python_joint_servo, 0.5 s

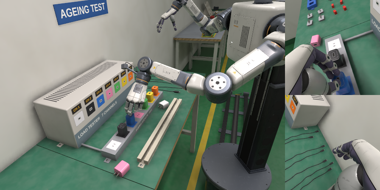R joints -27 67 69 123 83 -98 12, 356 -484 344, 0 0 -100, 100 0 0, 96, tips 15 -12 123, 21 106 124, 4 106 125, -13 107 122, -28 104 102. L joints 60 9 -59 67 13 -98 111, 699 102 112, 24 -12 -96, -43 -90 0, 6, tips 15 -36 123, 23 -57 125, 6 -58 124, -10 -40 65, -21 -39 59. Torso joints 721. Base. Camera 725 856 608, -10 -87 -49, -99 16 -7
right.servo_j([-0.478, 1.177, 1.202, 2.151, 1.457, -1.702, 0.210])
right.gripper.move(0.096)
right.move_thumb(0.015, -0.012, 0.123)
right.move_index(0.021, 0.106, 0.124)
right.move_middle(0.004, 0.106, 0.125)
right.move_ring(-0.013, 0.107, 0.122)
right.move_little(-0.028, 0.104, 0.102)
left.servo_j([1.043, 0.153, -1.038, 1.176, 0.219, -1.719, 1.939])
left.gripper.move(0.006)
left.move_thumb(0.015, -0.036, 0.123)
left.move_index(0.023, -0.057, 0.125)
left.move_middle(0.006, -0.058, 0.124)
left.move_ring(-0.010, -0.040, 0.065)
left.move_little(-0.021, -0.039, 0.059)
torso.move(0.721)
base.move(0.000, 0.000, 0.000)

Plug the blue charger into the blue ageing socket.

left.servo_j([1.155, 0.004, -1.052, 0.851, 0.283, -1.780, 1.752])
left.gripper.move(0.008)
left.move_thumb(0.015, -0.035, 0.125)
left.move_index(0.024, -0.059, 0.125)
left.move_middle(0.006, -0.059, 0.125)
left.move_ring(-0.010, -0.040, 0.066)
left.move_little(-0.021, -0.039, 0.060)
